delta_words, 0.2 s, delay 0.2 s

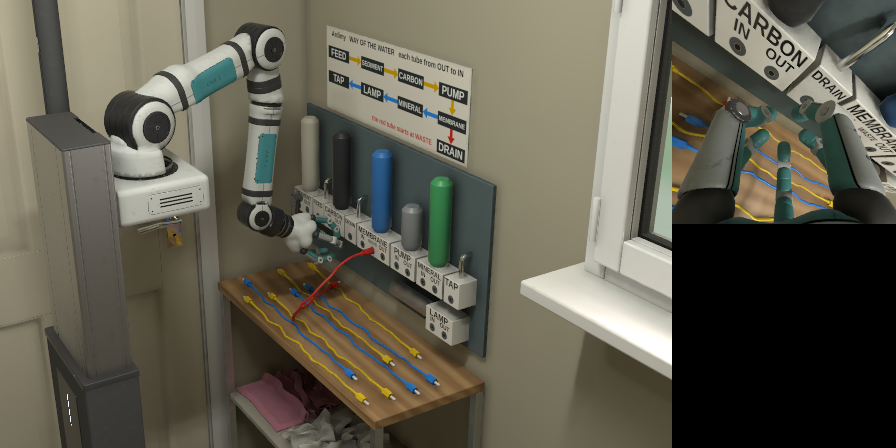R -19 971 2228, 73 52 45, 38 24 -89, 40, tips 0 -28 147, 27 -8 147, 16 23 147, -17 23 146, -26 -9 147. Base. Camera 1956, 0 38 93, 100 1 0

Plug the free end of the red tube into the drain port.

R left 33 down 73 away 26 tipnear 17 ccw 9 tipleft 13 open 1t500500500i500500500m500500500r500500500l500500500
